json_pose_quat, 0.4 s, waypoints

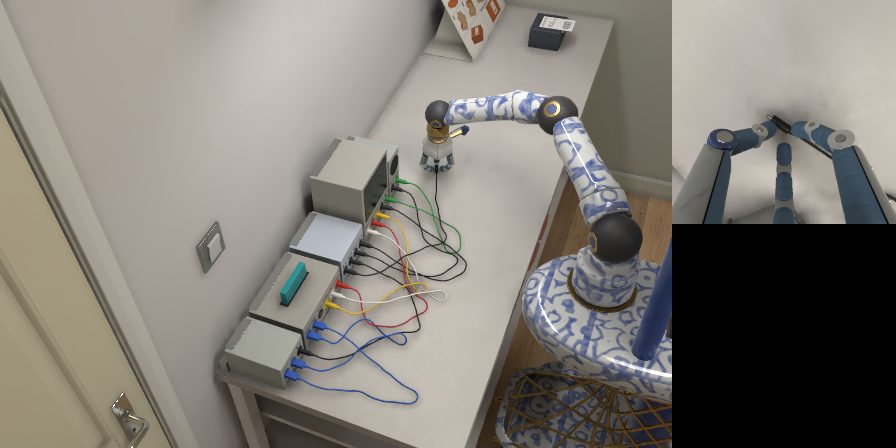R 597 -340 853, 9 -26 -96, -33 90 -28, 21, tips 0 -18 146, 16 9 147, -16 9 147. Base. Camera 68 1230 2287, 35 -61 -71, -90 -43 -8
{"arm": {"position": [0.597, -0.340, 0.853], "rotation": [0.024, -0.174, 0.975, -0.138], "gripper": 0.021, "thumb": [0.000, -0.018, 0.146], "index": [0.016, 0.009, 0.147], "middle": [-0.016, 0.009, 0.147]}, "base": [0.000, 0.000, 0.000]}

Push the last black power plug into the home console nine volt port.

{"arm": {"position": [0.600, -0.345, 0.835], "rotation": [0.025, -0.174, 0.975, -0.139], "thumb": [0.000, -0.018, 0.147], "index": [0.015, 0.009, 0.146]}}
